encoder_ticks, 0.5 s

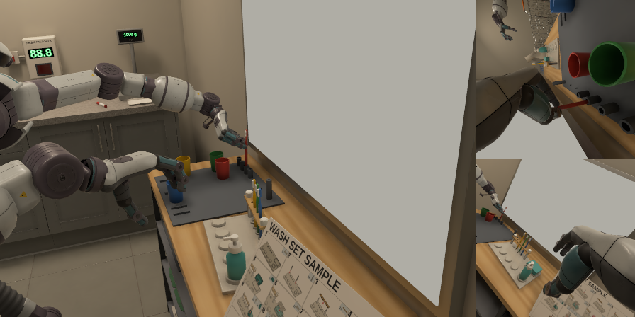R joints -33 77 71 132 94 -37 -3, 568 -373 347, 39 25 -89, 76 46 46, 85, tips 21 5 153, 33 111 155, 9 111 154. L joints 119 54 -121 52 0 64 9, 899 498 144, 77 -30 -56, 37 93 1, 0, tips 22 -46 153, 24 -69 155, 9 -55 85. Torso joints 439. Base. Camera 613 -1239 762, 14 92 -36, 98 -17 -5
1670,2922,2851,3548,3122,1628,2019,85,21,5,153,33,111,155,9,111,154,3404,2667,668,2635,2048,2776,2151,0,22,-46,153,24,-69,155,9,-55,85,439,0,0,2048

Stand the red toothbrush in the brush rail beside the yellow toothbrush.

1670,2923,2851,3548,3122,1628,2019,85,22,5,153,33,111,155,9,112,154,3477,2692,665,2693,2002,2763,2218,0,22,-53,151,26,-62,153,8,-55,86,439,0,0,2048
